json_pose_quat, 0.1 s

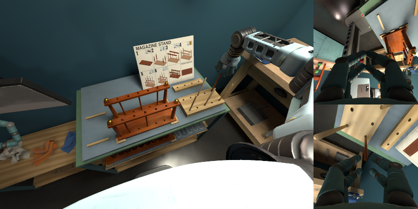R 531 -554 1001, 12 -18 -98, 83 56 0, 18, tips 19 -17 131, 19 17 131, -19 17 131, -19 -17 131. L 346 382 1104, -30 -53 -79, 87 -50 0, 0, tips 19 8 130, 19 -5 130, -19 -7 130, -19 6 130. Base. Head -16 57. Camera 121 -20 1472, 53 -15 -84, -28 -96 0
{"right": {"position": [0.531, -0.554, 1.001], "rotation": [0.093, 0.464, 0.879, -0.051], "gripper": 0.018, "thumb": [0.019, -0.017, 0.131], "index": [0.019, 0.017, 0.131], "middle": [-0.019, 0.017, 0.131], "ring": [-0.019, -0.017, 0.131]}, "left": {"position": [0.346, 0.382, 1.104], "rotation": [0.162, 0.819, 0.474, -0.279], "gripper": 0.000, "thumb": [0.019, 0.008, 0.130], "index": [0.019, -0.005, 0.130], "middle": [-0.019, -0.007, 0.130], "ring": [-0.019, 0.006, 0.130]}, "base": [0.000, 0.000, 0.000], "head": [-0.284, 0.989]}

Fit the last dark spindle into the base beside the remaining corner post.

{"right": {"position": [0.533, -0.554, 1.001], "rotation": [0.093, 0.463, 0.880, -0.051], "gripper": 0.012, "thumb": [0.019, -0.012, 0.131], "index": [0.019, 0.011, 0.131], "middle": [-0.019, 0.012, 0.131], "ring": [-0.019, -0.012, 0.131]}, "left": {"thumb": [0.019, 0.006, 0.129], "index": [0.019, -0.001, 0.129], "middle": [-0.019, -0.004, 0.129], "ring": [-0.019, 0.003, 0.129]}}
